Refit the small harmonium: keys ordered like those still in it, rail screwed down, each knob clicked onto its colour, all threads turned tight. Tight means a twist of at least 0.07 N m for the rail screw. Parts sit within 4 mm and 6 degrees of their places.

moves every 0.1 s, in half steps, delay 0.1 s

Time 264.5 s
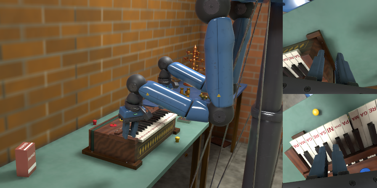C516 R533627637500600500431500427015e606589612 L492628543490598516414500448026e573588512

R526506539500484500500
R538510559500478500500
R548512571500472500500
R553514580500468500500
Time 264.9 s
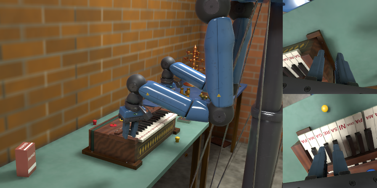C516 R538628645500600500439500420021e608589612 L492628543490598516414500448026e573588512

R554514583501466499500
R554516583503466500500
R554518583503466500500
R552524581501468499500
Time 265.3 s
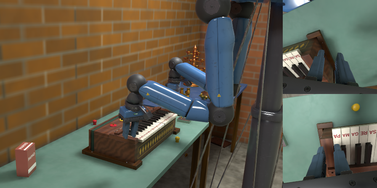C516 R550632663500600499461499408021e609589612 L492628543490598516414500448026e573588512

R551530580501468499500
R552538578501468499500
R551542577501468499500
R549542576503470500500
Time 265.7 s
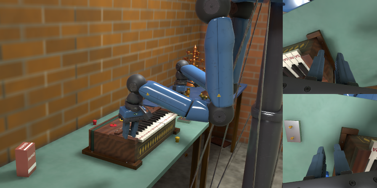C516 R562639681500600499485499401021e607589616 L492628543490598516414500448026e573588512

R548542577503470500500
R548544574501470499500
R545542569501472499500
R535536553501478499500
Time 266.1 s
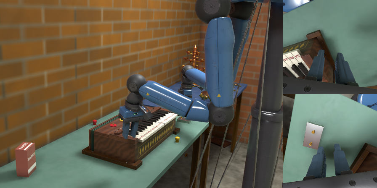C516 R573648697500600499509499400021e605588624 L492628543490598516414500448026e573588512

R522528538501486499500
R512520520503492500500
R504512507
R501504501500500500500
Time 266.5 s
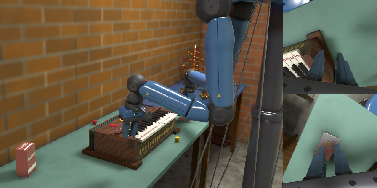C516 R579655706500600500521500402021e604587630 L492628543490598516414500448026e573588512

R500500500
hold
hold
R500514500
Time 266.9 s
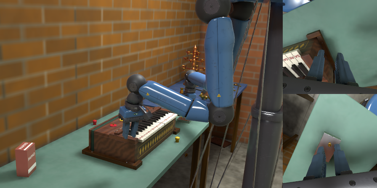C516 R579656706500600500521500402021e604587631 L492628543490598516414500448026e573588512

R500528500
R499530501
R499528501
R499522499
